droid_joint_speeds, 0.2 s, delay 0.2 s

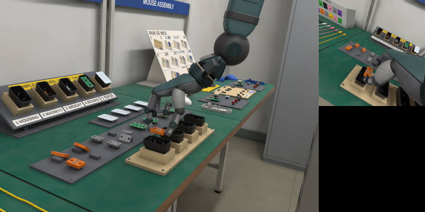R joints 66 48 123 -32 30, 296 -452 77, 33 0 -94, 1 -100 1, 17, tips 15 26 125, 15 70 125, 6 45 64. Torso joints 730. Base. Camera 864 -168 310, -86 -44 -28, -47 88 8

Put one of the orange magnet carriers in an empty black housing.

[-0.01, -0.01, 0.01, 0.00, 0.01, 0.98, 0.000, 0.000, 0.000, 0.000, 0.000, 0.000, 0.000, 0.000, 0.000, 0.000, 0.000, 0.000, 0.00]
